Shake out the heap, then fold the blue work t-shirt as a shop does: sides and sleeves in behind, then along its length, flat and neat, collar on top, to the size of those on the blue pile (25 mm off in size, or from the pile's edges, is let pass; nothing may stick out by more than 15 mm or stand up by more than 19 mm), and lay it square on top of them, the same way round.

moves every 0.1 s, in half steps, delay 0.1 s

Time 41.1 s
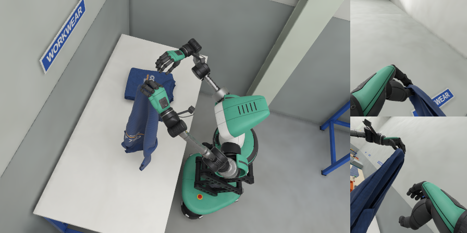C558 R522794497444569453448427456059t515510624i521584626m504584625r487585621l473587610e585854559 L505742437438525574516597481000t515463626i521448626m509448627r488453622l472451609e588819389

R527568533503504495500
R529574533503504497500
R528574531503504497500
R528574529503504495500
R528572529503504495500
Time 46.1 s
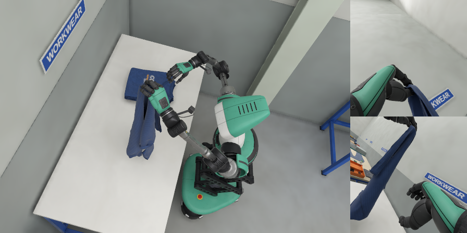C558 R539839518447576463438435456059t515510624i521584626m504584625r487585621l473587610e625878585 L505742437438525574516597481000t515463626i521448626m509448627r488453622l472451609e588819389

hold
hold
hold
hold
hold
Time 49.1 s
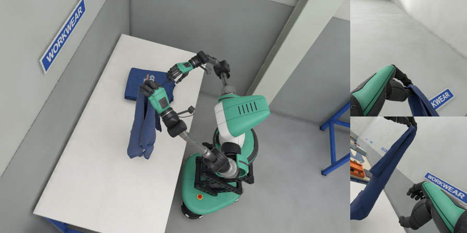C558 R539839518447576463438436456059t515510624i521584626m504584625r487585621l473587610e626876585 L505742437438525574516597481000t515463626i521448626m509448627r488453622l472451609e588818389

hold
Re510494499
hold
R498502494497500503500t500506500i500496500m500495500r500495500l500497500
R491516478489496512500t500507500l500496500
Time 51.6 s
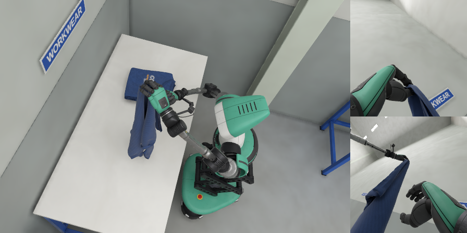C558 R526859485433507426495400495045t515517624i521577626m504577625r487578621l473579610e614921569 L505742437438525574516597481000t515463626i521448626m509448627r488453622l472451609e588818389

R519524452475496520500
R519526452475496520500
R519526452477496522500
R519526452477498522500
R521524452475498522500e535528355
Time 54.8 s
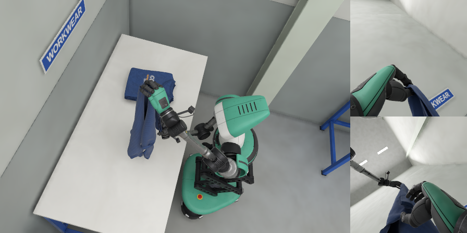C558 R524855445459439433532421552040t515519624i521574625m504575625r487575622l472577609e601942494 L505742437438525574516597481000t515463626i521448626m509448627r488453622l472451609e588819389

R499470498500500500500e486492496
R500470500e489492497
R500470500
R500470500
R502480499
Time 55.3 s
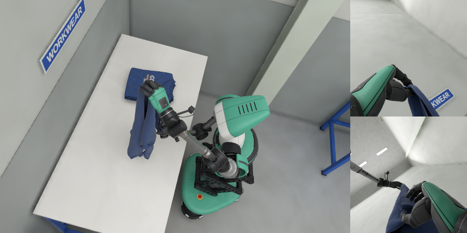C558 R523848444460438432531421553040t515519624i521574625m504575625r487575622l472577609e597939492 L505742437438525574516597481000t515463626i521448626m509448627r488453622l472451609e588819389

R500492500
R500500500
hold
hold
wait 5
R497500503
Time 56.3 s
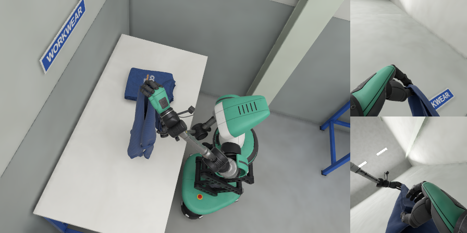C558 R522846444460438432531421553040t515519624i521574625m504575625r487575622l472577609e596938492 L505742437438525574516597481000t515463626i521448626m509448627r488453622l472451609e588819389

R491502505t500502500i500497500m500498500r500497500l500496500
Rt500504500i500495500m500495500r500495500l500494500
R497500503i500495500r500495500l500494500
Rt500504500i500495500m500495500r500495500l500495500
Rt500503500i500495500m500495500r500495500l500495500
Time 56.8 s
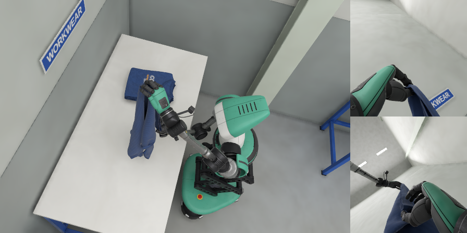C558 R521846444460438432531421553032t515523624i521569625m504570625r487570622l472571609e595938492 L505742437438525574516597481000t515463626i521448626m509448627r488453622l472451609e588819389

Rt500503500i500495500m500495500r500495500l500495500
Rt500503500i500495500m500495500r500495500l500495500
Rt500503500i500495500m500495500r500495500l500495500
Rt500504500i500495500m500495500r500495500l500495500
Rt500504500i500495500m500495500r500495500l500495500
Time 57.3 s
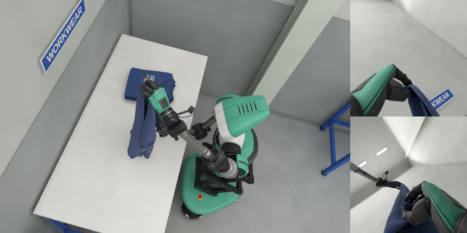C558 R521846444460438432531421553020t515527624i521562626m504562625r487562622l472563609e595938492 L505742437438525574516597481000t515463626i521448626m509448627r488453622l472451609e588819389

Rt500504500i500494500m500495500r500495500l500495500
Rt500504500i500494500m500495500r500495500l500495500
Rt500504500i500494500m500495500r500495500l501495500
Rt500504500i500494499m500495500r500495500l501495500
Rt499504500i500494499m500495500r500495500l500495500
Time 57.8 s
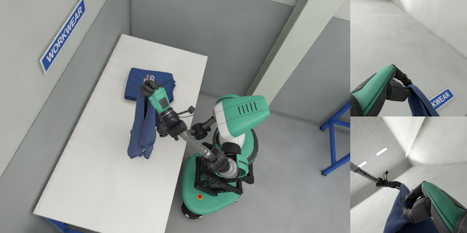C558 R521846444460438432531421553006t516533624i521553626m504555625r487554622l472555609e595938492 L505742437438525574516597481000t515463626i521448626m509448627r488453622l472451609e588819389

Rt499505500i500495499m500495500r500495500l500495500
Rt500505500i500496499m500495500r500495500
Rt500506500m500495500
Rt500508499m500496499
Rt501514495i499493497m500495497
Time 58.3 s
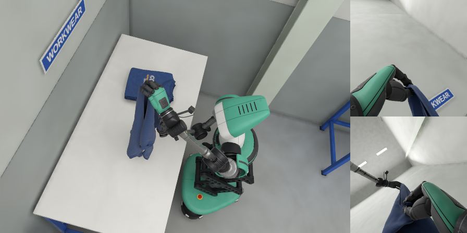C558 R521846444460438432531421553000t515535625i522550626m504549627r487547622l472549609e595938492 L505742437438525574516597481000t515463626i521448626m509448627r488453622l472451609e588819389

Rt503526489i498486494m501492495
Rt505535483i497480491m501489494
Rt505533484i496482491
Ri495484492
Ri497483492m499489494
hold
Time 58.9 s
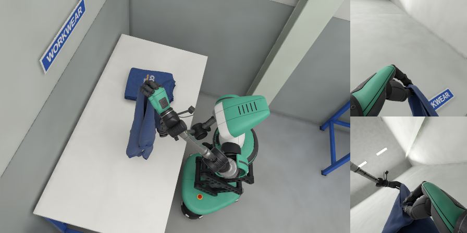C558 R521846444460438432531421553000t514539624i521548625m506549626r487547622l472549609e595938492 L505742437438525574516597481000t515463626i521448626m509448627r488453622l472451609e588819389

hold
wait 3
R500482527507502496500 L500504494499500498500
R499466557515504489500 L502510487
R500454575519506488500e478506593 L502514485497498499500
R500456575519506488500t505532485e475498602 L505514488e514502464
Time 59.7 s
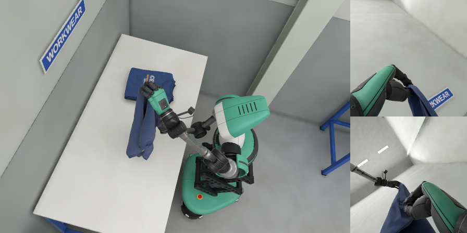C558 R521843449457443430529418549000t514538624i521548625m506549626r487547622l472549609e594939497 L504743436438526574517597481000t515463626i521448626m509448627r488453622l472451609e589819387

R500456573519504488500e476488598 L504514486497498499500e510506465
R498456574519504488500e477482595 L503516482499498498500e510506465
R500454573519506488500e479472603 L501516483497496499500e510506472
R500454573519506488500e481460613 L502514485e509506474
R500454573519506488500e487446621 L504512486e507506477
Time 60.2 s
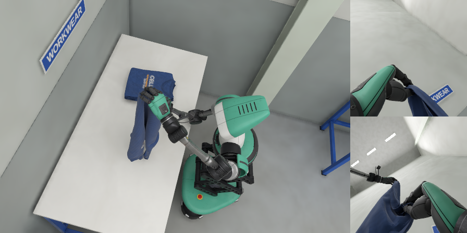C558 R520833467449461424521408533000t514539624i521548625m506549626r487547622l472549609e588935523 L504747432436528572519596480000t515463626i521448626m509448627r488453622l472451609e592820379

R499454571519506486500e493432628 L503512484497498499500e507506477
R500450567519506486500e502418627 L502512485e506508477
R501444563519506488500e510404620 L502512485497498499500e504506480
R500440554517506488500e517396608 L502512485499496498500e505506482
R500436548513506488500e521390596 L503508484499496498500e507506483
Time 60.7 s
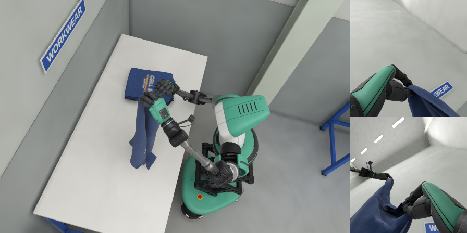C558 R519822484442480421512402516000t514539624i521548625m506549626r487547622l472549609e587917553 L504751428435529570520596478000t515463626i521448626m509448627r488453622l472451609e594821373

R502432541511506488500e527384582 L503506484499496498500e507504487
R504426539513508488500e535378571 L503504484497496499500e505502488
R503424537513508488500e541378557 L504504486e505504488
R503422537511508488500 L506502486498496501500e505504488
R502426535511508488500 L504504486e503506489
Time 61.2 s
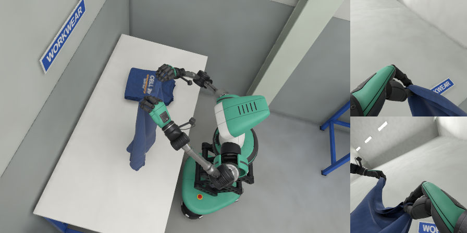C558 R519806494436495423502400504000t514539624i521549625m506549626r487547622l472549609e594889572 L504753424433531568522595478000t515463626i521448626m509448627r488453622l472451609e595822369

R502424535513508488500 L504504486499496498500e503506489
R502424535513508488500e533408506 L502504487499496498500e503506489
R504424534513508488500e524420497 L504504486497496499500e503506489
R503426530513508488500e515428489 L504504486497496499500e501506489
R503424530514508490500e509430482 L504504486e503506489
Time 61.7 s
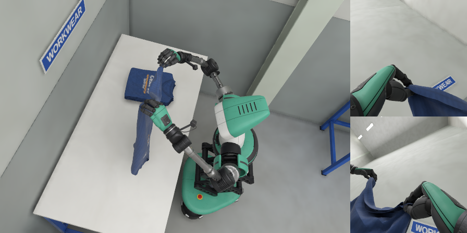C558 R519788503432510428492400494000t514539624i521549625m506549626r487547622l472549609e602865576 L505754421431532565524595478000t515463626i521448626m509448627r488453622l472451609e596824366

R501426529514508490500 L503504484499496498500e503506489
R501426529513508488500 L502504487499496498500e503504489
R501424529513508488500 L502504487497496499500e503504489
R503424530511508488500 L504504486497496499500e503506491
R501424529512508490500 L503504484e501506491
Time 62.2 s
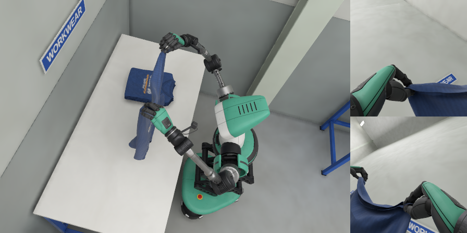C558 R519770512429524434481403484000t514539624i521549625m506549626r487547622l472549609e603848570 L505755417430534562526594478000t515463626i521448626m509448627r488453622l472451609e597825363

R502430527512506490500 L502504487500496500500e501506491
R501454516508504493500 L501500491e502504493
R502482506
hold
hold
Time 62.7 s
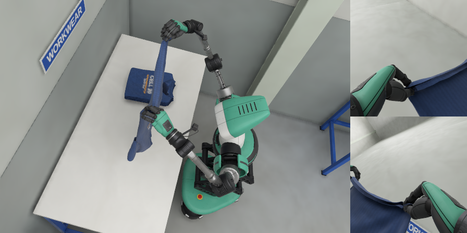C558 R519757517429535439474406478000t514539624i521549625m506549626r487547622l472549609e600835559 L506756414428534561526594479000t515463626i521448626m509448627r488453622l472451609e597827361

hold
hold
hold
hold
L502500499
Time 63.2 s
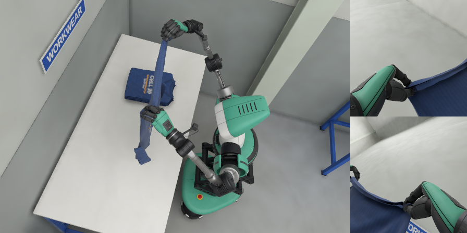C558 R519757517428534439474406478000t514539624i521549625m506549626r487547622l472549609e600835559 L506756415428534560526594478000t515463626i521448626m509448627r488453622l472451609e597827361

hold
hold
L502498499
hold
L502498499
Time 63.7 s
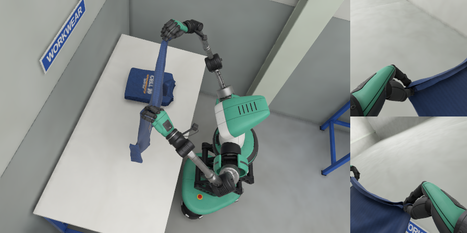C558 R519757517428534439474406478000t514539624i521549625m506549626r487547622l472549609e600835559 L506756415428534560526594478000t515463626i521448626m509448627r488453622l472451609e597827361

hold
hold
hold
hold
hold
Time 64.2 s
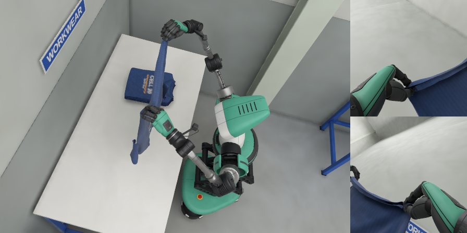C558 R519757517428534439474406478000t514539624i521549625m506549626r487547622l472549609e600835559 L506756415428534560526594478000t515463626i521448626m509448627r488453622l472451609e597827361

hold
hold
hold
hold
hold
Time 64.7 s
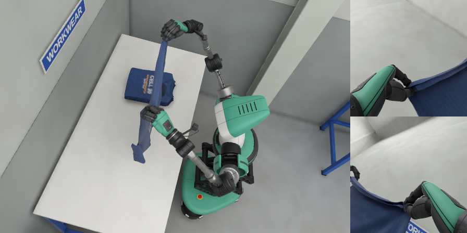C558 R519757517428534439474406478000t514539624i521549625m506549626r487547622l472549609e600835559 L506756415428534560526594478000t515463626i521448626m509448627r488453622l472451609e597827361

hold
hold
hold
hold
hold
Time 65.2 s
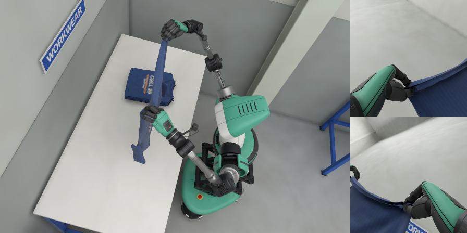C558 R519757517428534439474406478000t514539624i521549625m506549626r487547622l472549609e600835559 L506756415428534560526594478000t515463626i521448626m509448627r488453622l472451609e597827361

hold
hold
hold
hold
hold
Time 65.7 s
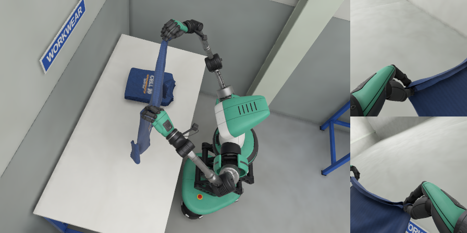C558 R519757517428534439474406478000t514539624i521549625m506549626r487547622l472549609e600835559 L506756415428534560526594478000t515463626i521448626m509448627r488453622l472451609e597827361

hold
hold
hold
hold
hold
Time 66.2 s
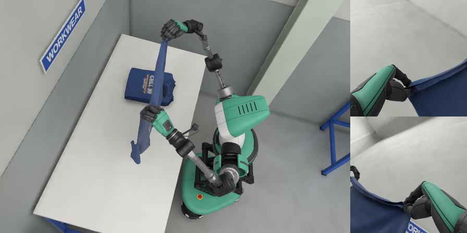C558 R519757517428534439474406478000t514539624i521549625m506549626r487547622l472549609e600835559 L506756415428534560526594478000t515463626i521448626m509448627r488453622l472451609e597827361

hold
hold
hold
hold
hold
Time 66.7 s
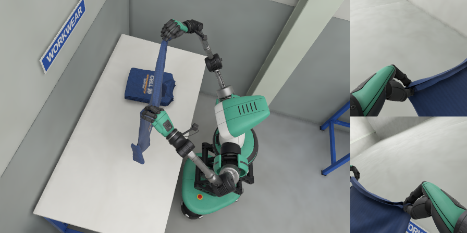C558 R519757517428534439474406478000t514539624i521549625m506549626r487547622l472549609e600835559 L506756415428534560526594478000t515463626i521448626m509448627r488453622l472451609e597827361

hold
hold
hold
hold
hold
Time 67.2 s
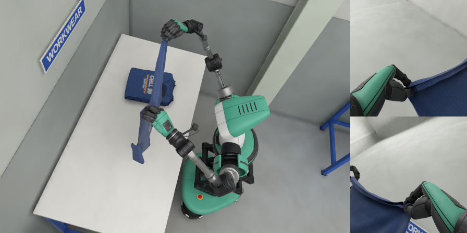C558 R519757517428534439474406478000t514539624i521549625m506549626r487547622l472549609e600835559 L506756415428534560526594478000t515463626i521448626m509448627r488453622l472451609e597827361

hold
hold
hold
hold
hold
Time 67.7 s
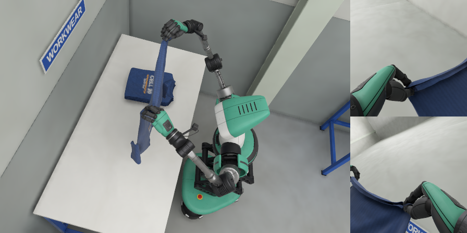C558 R519757517428534439474406478000t514539624i521549625m506549626r487547622l472549609e600835559 L506756415428534560526594478000t515463626i521448626m509448627r488453622l472451609e597827361

hold
R494502502495502506500 L498504501510504512500
R489508504491502511500 L497510503520506523500
R483512505488500516500 L494516502527508532500
R484510501486500517500 L495512504529508533500
R484510503486500517500 L494512502529508533500
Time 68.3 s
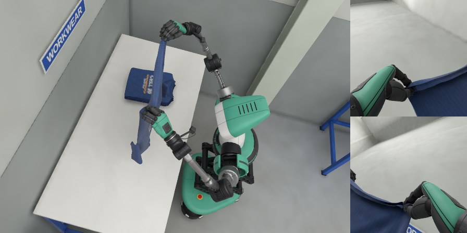C558 R517758518426527438480404483000t514539624i521549625m506549626r487547622l472549609e600840562 L505758416427518566514598488000t515463626i521448626m509448627r488453622l472451609e595834355

R486508502488500514500 L496510501527506532500
R489506505491500511500 L497506499520494523500
R493502504492500509500 L498502501513482515500
R497500503494500506500 L502496508507474510500
R499498504494498506500 L501500510505472509500
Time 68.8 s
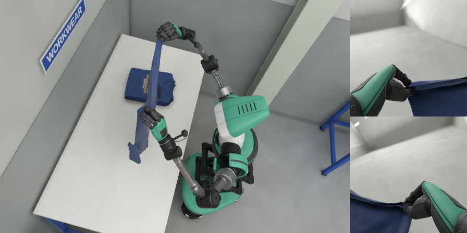C558 R513759518424512437491401492000t514539624i521549625m506549626r487547622l472549609e597846565 L503759416425490565492600506000t515463626i521448626m509448628r488453622l472451609e584849351

R497500505495500506500 L499500511504472507500
R493502504495500506500 L496502508504472507500
R493500504495500506500 L494502508504472507500
R494502502495500506500 L497502509504472505500
R503504501502500499500 L504502507496484495500
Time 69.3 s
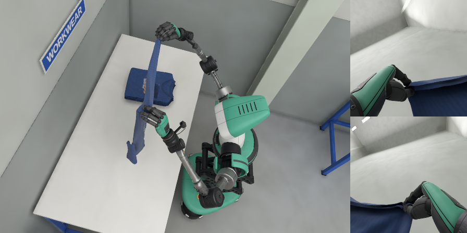C558 R512759519424506436496400496000t514539624i521549625m506549626r487547622l472549609e595849566 L502759417412482544484598508000t515463626i521448626m509448628r488453622l472451609e587845351

R513508500508502491500 L515504502490498480500e537474493
R520508502512502486500 L522508497485506471500e553466490
R521508500512504484500 L525510499484508469500e563458495
R517508501512504486500 L522508495487506473500e554464498
R513508502510502486500 L515504495490506476500e532480501
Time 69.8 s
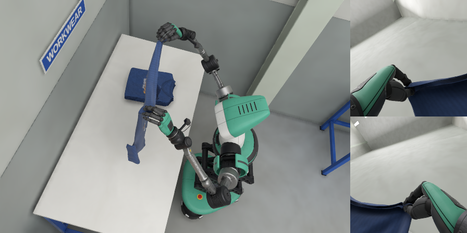C558 R514762519423514437489401491000t514539624i521549625m506549626r487547622l472549609e599847567 L504762418409499541499600499000t515463626i521448626m509448628r488453622l472451609e596838350

R509508501509502489500 L513504496490506476500e513492500
R510510499510502486500 L513506496488506474500e505496503
R514510498512502486500 L518508497485506471500e501496504
R518510498512504486500 L520508498484508469500e492496507
R517508501512504486500 L521506502485508471500e484496509
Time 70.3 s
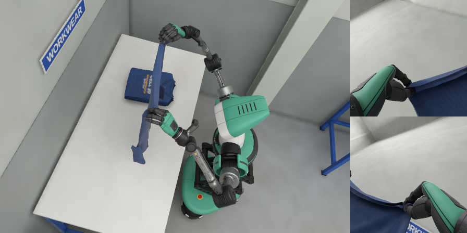C558 R517765520425529441477404482000t514539624i521549625m506549626r487547622l472549609e603844567 L508765416413523544520597489000t515463626i521448626m509448627r488453622l472451609e600835350

R511504501 L513506502490506482500
R503504501
hold
L499498498499500498500
R502498499502500499500 L502498499
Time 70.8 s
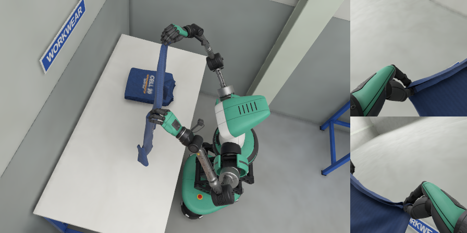C558 R519767520426537444471407478000t514539624i521549625m506549626r487547622l472549609e605842567 L511766417420538546533593481000t515463626i521448626m509448627r488453622l472451609e598835351

hold
hold
hold
hold
R482486502 L482486502
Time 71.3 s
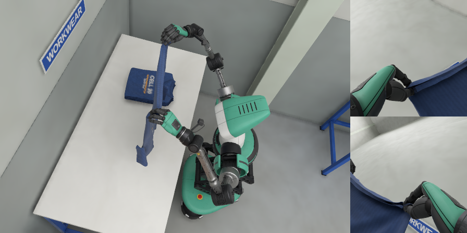C558 R519767520426537444471407477000t514539624i521549625m506549626r487547622l472549609e604842567 L511766417420538546533592481000t515463626i521448626m509448627r488453622l472451609e598835351

R463472503 L463474501e462490533
R451466503 L448466501e449490545
R449468503 L446468500e450490549
R451466505 L448466501e458484555
R456466505 L455468503
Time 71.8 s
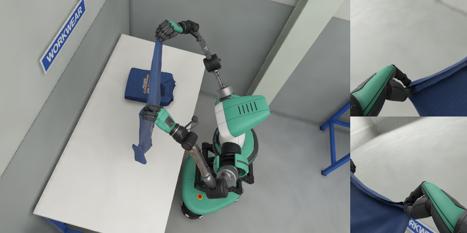C558 R511761521426538444470407477000t514539624i521549625m506549626r487547622l472549609e598836557 L502761417420539546533592480000t515463626i521448626m509448627r488453622l472451609e590833360

R471476503 L471478503
R489492499
R515506502 L516508497
R537520503 L539520498501498502500
R551530503 L551528497e524530442
